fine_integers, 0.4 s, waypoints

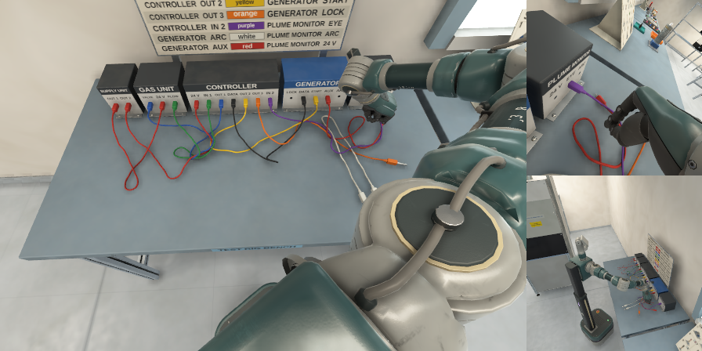R 325 -637 866, 8 -12 -99, -57 -82 6, 0, tips 11 43 122, 22 43 123, 6 53 127, -10 41 60, -22 40 55. Base. Head -37 60. Camera 104 -47 1440, 39 -30 -87, -61 -79 0
32515,-63748,86621,29092,-8999,1647,0,1072,4263,12170,2232,4271,12289,641,5323,12679,-985,4123,6028,-2172,4014,5465,0,0,0,-6532,10519

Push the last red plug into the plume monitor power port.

32047,-64624,87664,28800,-10055,1610,542,1385,3244,12278,2552,5799,12601,639,5909,12574,-985,4123,6234,-2077,3916,5680,21,-10,2,-6515,10514
